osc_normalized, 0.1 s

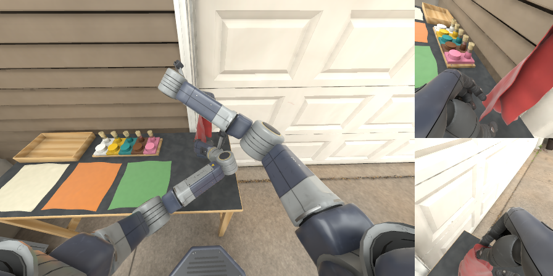R 649 -6 320, 49 10 -86, 20 -98 0, 0, tips 11 40 125, 17 49 125, 6 45 63, -10 43 56, -22 42 51. L 599 -8 151, 83 -15 -53, -18 -98 0, 24, tips 15 -20 124, 15 -74 125, 6 -44 74, -10 -41 66, -21 -39 60. Base. Camera 115 -3 673, 69 -3 -72, -4 -100 0

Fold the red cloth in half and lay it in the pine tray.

[0.000, 0.000, 0.000, 0.000, 0.000, 0.000, 1.00, 0.000, 0.000, 0.000, 0.000, 0.000, 0.000, 0.000, 0.000, 0.000, 0.000, 0.000, 0.000, 0.000, 0.000, 0.000, 0.021, 0.000, -0.014, 0.000, 0.000, 0.000, 0.50, 0.000, 0.000, 0.000, 0.000, 0.000, 0.000, 0.000, 0.000, 0.000, 0.000, 0.000, 0.000, 0.000, 0.000, 0.000, 0.000, 0.000, 0.000]
